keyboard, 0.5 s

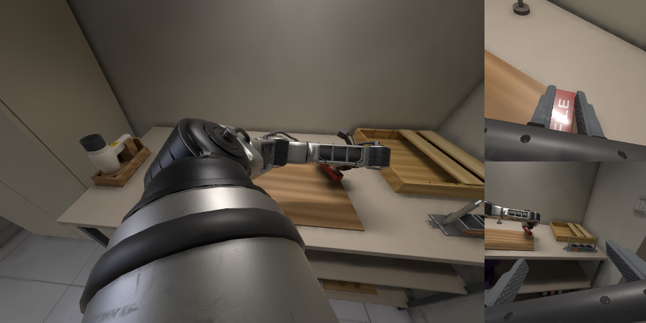R 309 147 -299, 38 7 92, 85 -43 -31, 110. L 326 416 505, -22 62 76, 96 0 28, 28. Base. Head 75 41. Camera 477, 0 66 75, 100 0 0

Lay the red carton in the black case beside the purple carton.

L> a61 r35 s2 q7 x2
